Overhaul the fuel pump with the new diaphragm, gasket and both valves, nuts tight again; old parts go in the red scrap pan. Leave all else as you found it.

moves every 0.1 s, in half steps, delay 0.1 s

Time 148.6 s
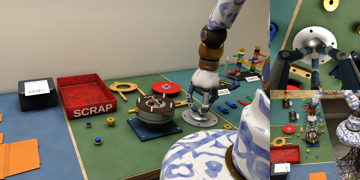C525 R558599427500600500408500461022t500481646i516509645m483510646e571468385

Rt500486500i513507501m488506500
Rt500482501i516510502m484508501
Rt500481500i517510501m483509500
Rt500482500i517510500m483510500
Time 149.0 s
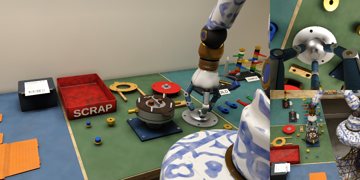C525 R558599427500600500408500461058t500462647i531518647m468518647e571468385

Rt500482500i517510500m483510500
Rt500482500i517510500m483510500
Rt500482500i517510500m484510500
Rt500482500i517510500m484510500
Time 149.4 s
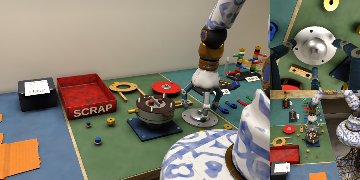C525 R558599427500600500408500461098t500442647i549528647m451528647e571468385

Rt500485500i514508499m486508499
Rt500490500
hold
Rt500499500i501501500m499501500
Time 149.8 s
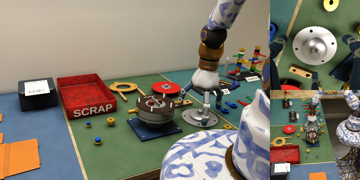C525 R558599427500600500408500461135t500424647i565537646m435538646e571468385

hold
hold
hold
R500484500
R500456500
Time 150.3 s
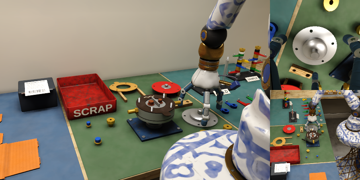C525 R558599427500600500408500461135t500424647i565538646m435538647e571467384

R499424498
R502402499
R487404494500504500500
R461424487500514500500
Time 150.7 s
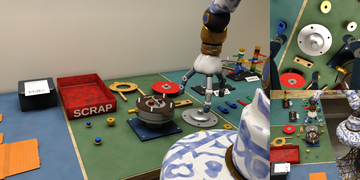C525 R559584427500600501408500461135t500424647i565538647m435538647e571460375

R427446476499526498500
R399466466497538499500
R384486461498544501500
R380500459498546501500
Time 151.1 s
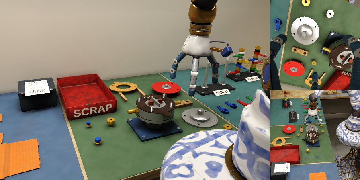C525 R541571421501600501401501483135t500424647i565538647m435538647e560453364

R390518464500540500500
R415538472501530502500
R446548483499520503500
R477548491
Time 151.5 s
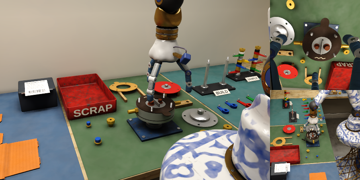C525 R521575414501600501400501508135t500424647i565538647m435538647e553455366

R496542498
R502532499
R500520500
R500508500
